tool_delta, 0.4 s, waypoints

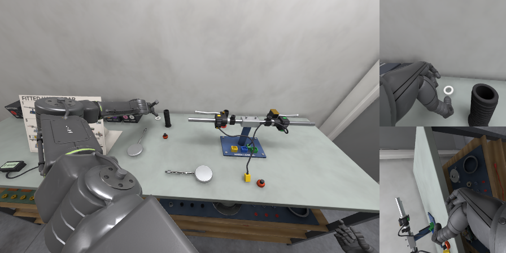R 508 508 117, -31 -38 87, 43 77 48, 31, tips 12 9 91, 13 69 91, 5 36 62, -8 34 55, -18 32 50. L -218 452 685, 38 84 39, 52 15 -84, 32, tips 12 -9 91, 13 -70 91, 5 -37 63, -8 -34 56, -18 -33 51. Base. Head 43 40. Camera 550, 0 64 77, 100 0 0

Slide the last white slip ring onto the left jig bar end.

R500500500500500500499t500500500i500500500m500500500l500500500 L472453552500494466500t500500500i500500500m500500500r500500500l500500499 B500500500
